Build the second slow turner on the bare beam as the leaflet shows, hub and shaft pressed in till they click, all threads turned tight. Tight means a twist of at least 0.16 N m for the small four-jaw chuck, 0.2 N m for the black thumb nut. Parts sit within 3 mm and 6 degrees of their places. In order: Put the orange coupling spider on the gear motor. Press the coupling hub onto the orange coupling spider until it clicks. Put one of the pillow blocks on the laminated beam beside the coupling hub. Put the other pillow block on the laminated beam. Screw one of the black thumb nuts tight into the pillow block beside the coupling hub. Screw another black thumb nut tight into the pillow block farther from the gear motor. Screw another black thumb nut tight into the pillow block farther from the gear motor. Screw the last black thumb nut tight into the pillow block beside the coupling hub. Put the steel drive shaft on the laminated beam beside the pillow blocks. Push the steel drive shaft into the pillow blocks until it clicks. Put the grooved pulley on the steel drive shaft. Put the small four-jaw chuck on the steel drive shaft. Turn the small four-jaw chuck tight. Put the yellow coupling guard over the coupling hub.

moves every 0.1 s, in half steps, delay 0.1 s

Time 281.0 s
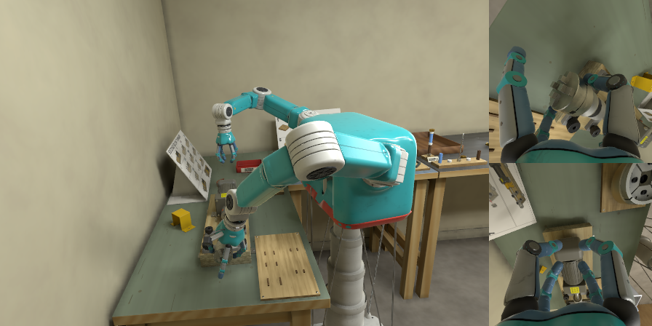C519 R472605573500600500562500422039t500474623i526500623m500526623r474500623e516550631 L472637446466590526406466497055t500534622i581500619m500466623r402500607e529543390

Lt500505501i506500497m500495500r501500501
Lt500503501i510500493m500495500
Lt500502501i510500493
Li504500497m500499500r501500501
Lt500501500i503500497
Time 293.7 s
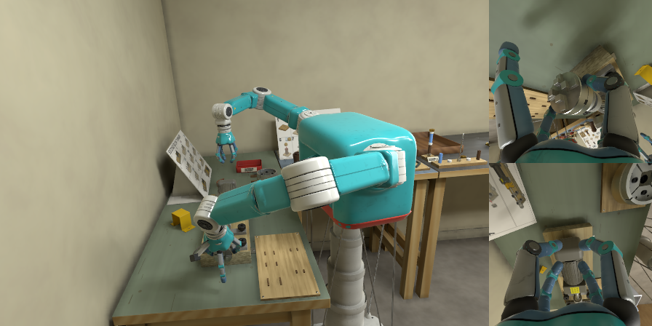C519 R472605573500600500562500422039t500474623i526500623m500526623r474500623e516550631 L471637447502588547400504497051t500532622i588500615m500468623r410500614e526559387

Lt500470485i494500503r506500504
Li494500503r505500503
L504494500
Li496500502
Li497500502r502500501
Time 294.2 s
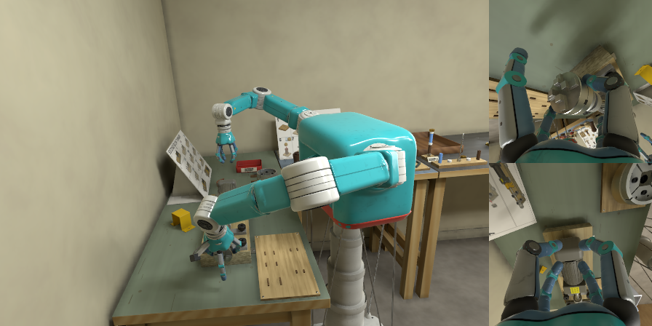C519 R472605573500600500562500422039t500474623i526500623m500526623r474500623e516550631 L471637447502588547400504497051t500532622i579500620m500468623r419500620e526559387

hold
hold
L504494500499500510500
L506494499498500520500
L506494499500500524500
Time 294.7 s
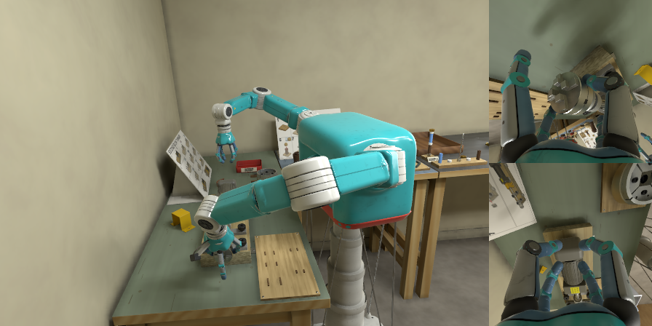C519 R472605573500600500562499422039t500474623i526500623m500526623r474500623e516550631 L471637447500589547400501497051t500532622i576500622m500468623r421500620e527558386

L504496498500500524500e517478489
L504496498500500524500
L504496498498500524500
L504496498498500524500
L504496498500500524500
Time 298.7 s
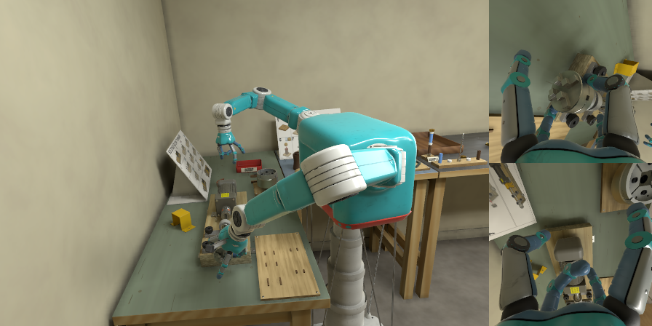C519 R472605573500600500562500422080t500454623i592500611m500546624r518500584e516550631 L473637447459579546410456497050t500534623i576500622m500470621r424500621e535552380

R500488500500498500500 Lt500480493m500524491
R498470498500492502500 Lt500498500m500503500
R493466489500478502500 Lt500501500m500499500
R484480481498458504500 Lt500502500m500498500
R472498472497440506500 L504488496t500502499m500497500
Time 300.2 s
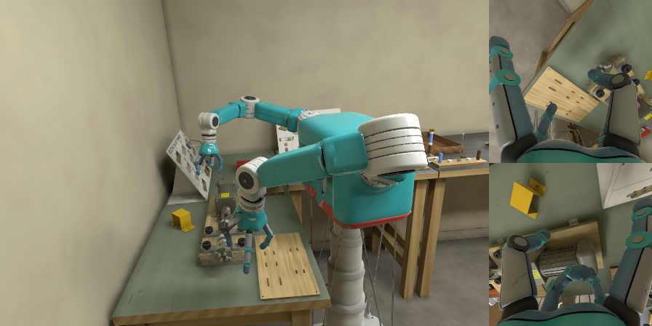C519 R451611553489599490581515557080t500454623i596500608m500546624r517500579e500558617 L492612418485598515401485499070t500542623i595500609m500459623r408500612e558537372

R463522463505420516500 L526468456482496480500r495500496
R465522463504420518500 L516478473487496489500e503486506
R465524465506420519500 L509490489r495500495
R465524465508420521500 L502496498498500498500r497500497
R463522463508420521500 L500498498
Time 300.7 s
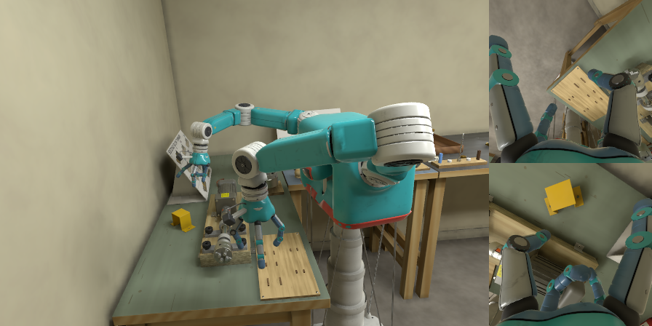C519 R441618543484597484517519597080t500454623i596500608m500546624r517500579e494564609 L499605408499600500400499497070t500542623i596500609m500459623r405500610e561534373

R463522463508422521500 Lr497500497
R465524465510422521500
R467526467510428521500
R468530469506438519500
R474534474505454512500
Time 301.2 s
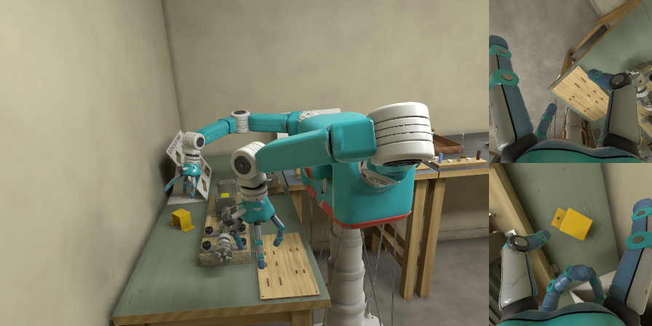C519 R432624534479596480452508587080t500454623i596500608m500546624r517500579e489571599 L498605408500600500400500497070t500542623i596500609m500459623r406500610e560534373

R483532483503474508500
R493522489502488504500
hold
R500500500
hold
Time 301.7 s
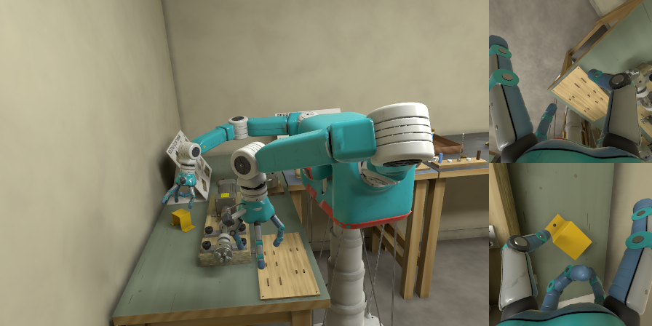C519 R426632528478595476428500569080t500454623i596500608m500546624r517500579e487576594 L498605408500600500400500497070t500542623i596500609m500459623r406500610e560534373

hold
hold
hold
L502498502
L502500502
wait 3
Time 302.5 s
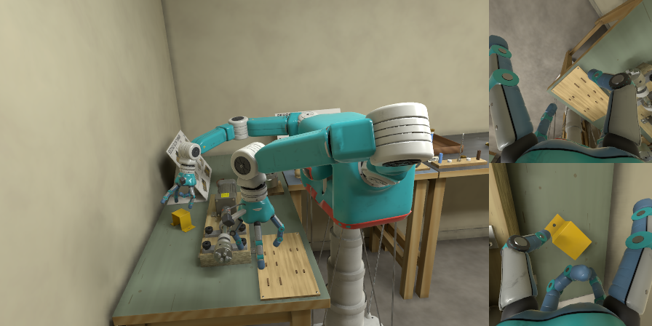C519 R426632528478595476428500570080t500454623i596500608m500546624r517500579e487576594 L498606408500600500400500497070t500542623i596500609m500459623r406500610e560534373

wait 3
R496512496
R489526491
R487536489
R489536489
R493530491
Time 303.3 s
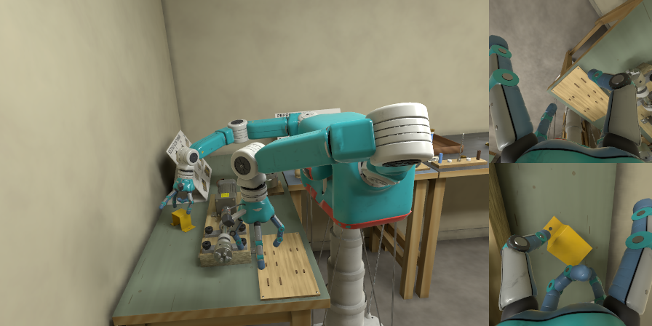C519 R424637526478595476428501570080t500454623i596500608m500546624r517500579e487579590 L498606408500600500400500497070t500542623i596500609m500459623r406500610e560534373

R497520494
R498510498
hold
R502496500
hold
hold
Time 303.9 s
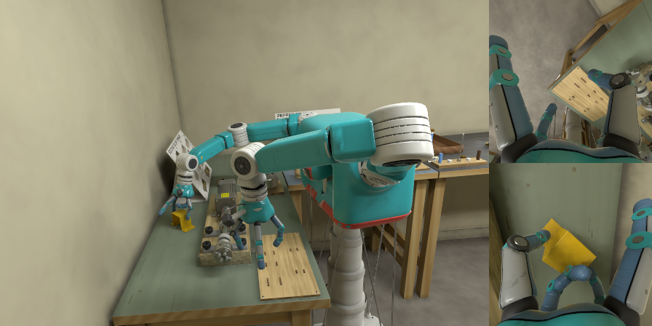C519 R422643525478595476428500570080t500454623i596500608m500546624r517500579e486582587 L498606408500600500400500497070t500542623i596500609m500459623r406500610e560534373

hold
Rt500513500m500482500
hold
Rm500484499
Rt500505500
Rt500506500m500489498
Rt500509499m500487497
Rt500511498
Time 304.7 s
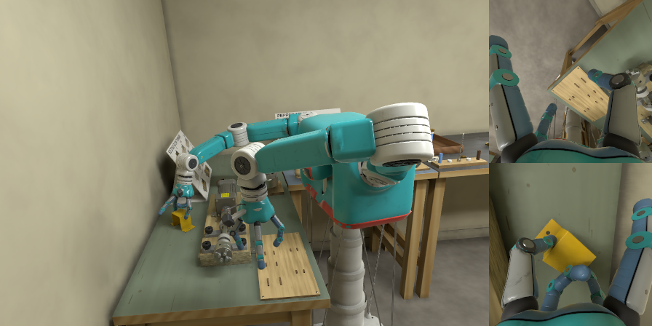C519 R422643525478595476428500570054t500465624i596500608m500532624r517500579e486582587 L498606408500600500400500497070t500542623i596500609m500459623r406500610e560534373

Rt500513497
Rt500514496
Rt500515495
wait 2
R502476500
R500452500
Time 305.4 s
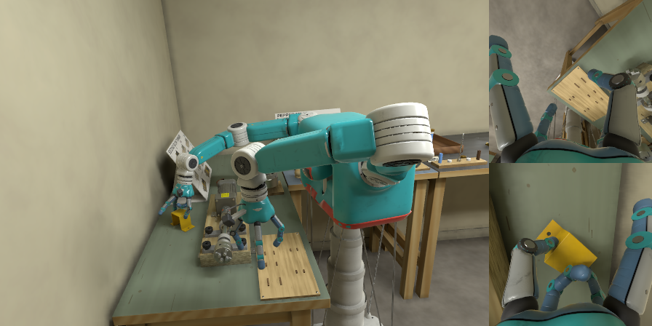C519 R422643525478595476428500570053t500468623i596500608m500534625r517500579e486582587 L498606408500600500400500497070t500542623i596500609m500459623r406500610e560534373

R500426500
R502408500
R502388500
R504380498500504500500
R517380493500522500500e506430501
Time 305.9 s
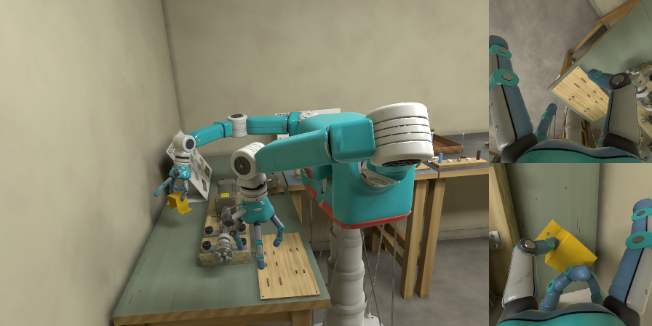C519 R422620525477594476428500570053t500468623i596500608m500535625r517500579e486572589 L498606408500600500400500497070t500542623i596500609m500459623r406500610e560534373

R533390487500542500500e508426499
R548418482502562500500
R556448477500576500500
R560470475500584500500
R560484475500586500500
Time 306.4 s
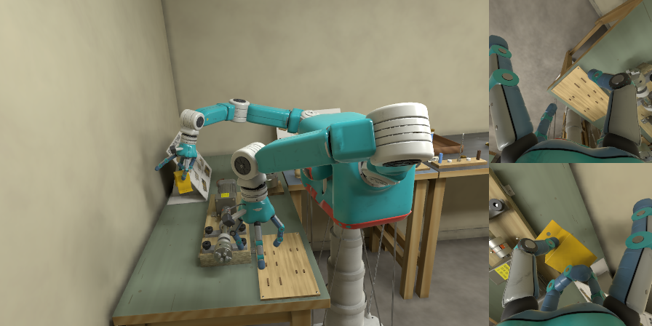C519 R433598521469594491472500596053t500469623i596500608m500535625r517500579e488555588 L498606408500600500400500497070t500542623i596500609m500459623r406500610e560534373

R562492475500586500500
R560496475500584500500
R560498475500584500500
R561496473500586500500
R560496475500586500500
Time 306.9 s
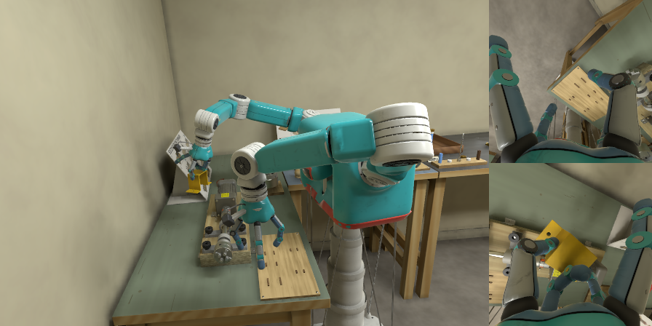C519 R447598516470595513541500591053t500469623i596500608m500535625r517500579e489549577 L498606408500600500400500497070t500542623i596500609m500459623r406500610e560534373

R560502475500586500500
R560510477500586500500e506492450
R558522477500584500500e510486455
R554546479500576500500
R548572482500566500500
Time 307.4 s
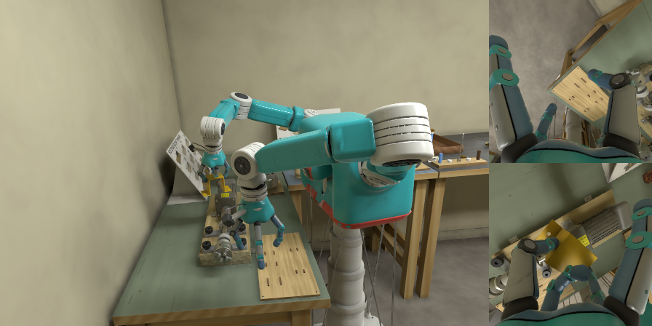C519 R464601509489595531594500534053t500469623i596500608m500535625r517500579e490546563 L498606408500600500400500497070t500542623i596500609m500459623r406500610e560534373

R531584491500542500500
R512578497500518500500
R504560500
R504540500
R502518500
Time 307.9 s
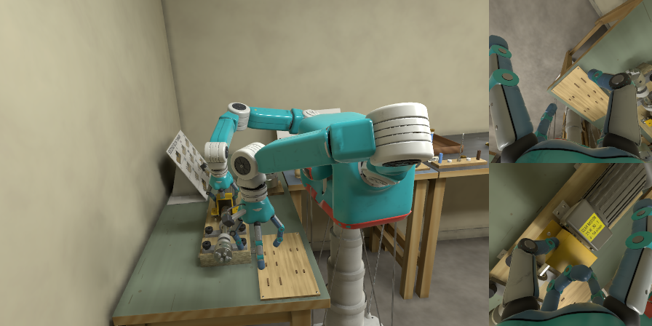C519 R470622507499594533600500502053t500469623i596500608m500535625r517500579e488556559 L498606408500600500400500497070t500542623i596500609m500459623r406500610e560534373

hold
R502496500
hold
hold
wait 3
R500498500500502498500
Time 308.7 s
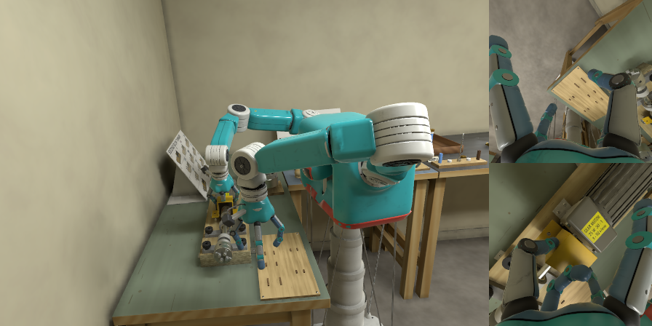C519 R470623507499595533600500502053t500469623i596500608m500535625r517500579e488557558 L498606408500600500400500497070t500542623i596500609m500459623r406500610e560534373

R496500502499504494500
R496504502499504492500
R498506502
R502506500
R502506500
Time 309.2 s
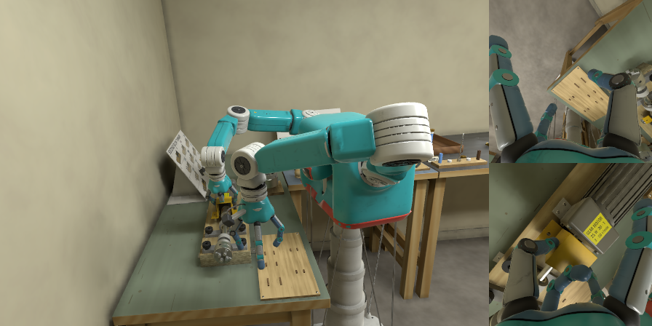C519 R469624507504595532600496500053t500469623i596500608m500535625r517500579e487559558 L498606408500600500400500497070t500542623i596500609m500459623r406500610e560534373

R502506500
R502506500
R502504500
R502502500
R502502500
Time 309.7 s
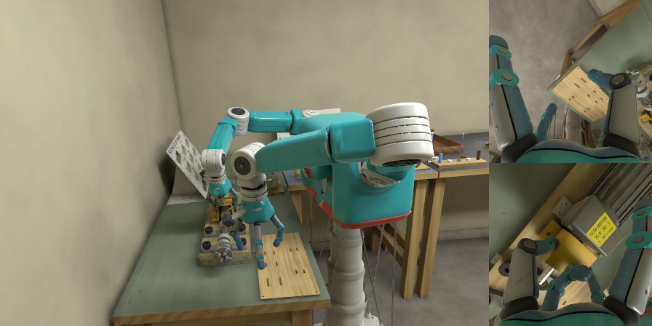C519 R469627507504595532600496500053t500469623i596500608m500535625r517500579e487560558 L498606408500600500400500497070t500542623i596500609m500459623r406500610e560534373

R502502500
R502502500
R502502500
R502502500
R502504500
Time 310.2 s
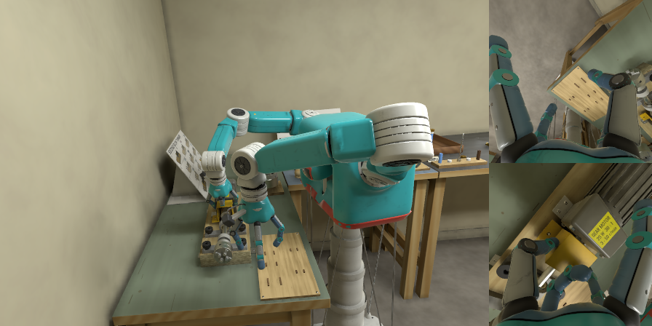C519 R470628507504595532600496500053t500469623i596500608m500535625r517500579e487561558 L498606408500600500400500497070t500542623i596500609m500459623r406500610e560534373

R502506500
R500506500
R500504500
R502502502
R502502502
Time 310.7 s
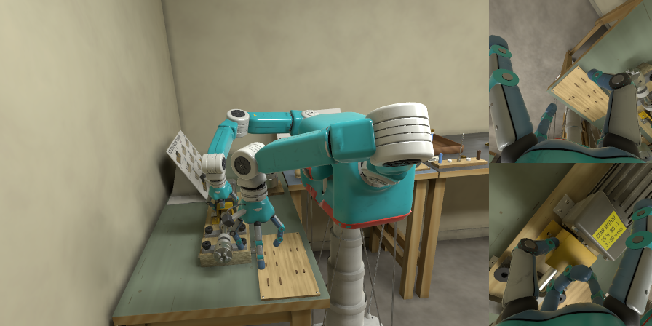C519 R469630507504595532600496500053t500469623i596500608m500535625r517500579e487562558 L498606408500600500400500497070t500542623i596500609m500459623r406500610e560534373

R502502500
R502502500
R502502500
R502502500
R502496500
hold
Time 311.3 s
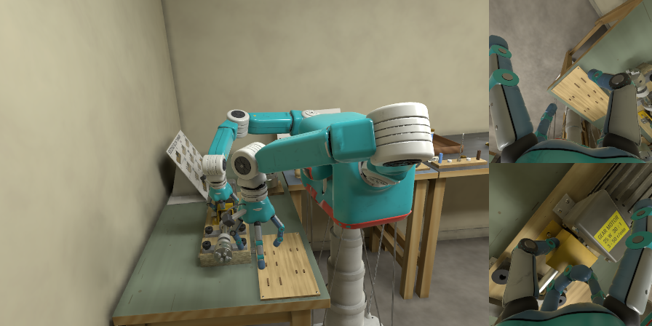C519 R469631507504595532600496500053t500469622i596500608m500536625r517500579e487563558 L498606408500600500400500497070t500542623i596500609m500459623r406500610e560534373

hold
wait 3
Rt500484500m500510500
Rt500474498m500516499
Rt500470496m500520498
R500498500t500493499m500508499
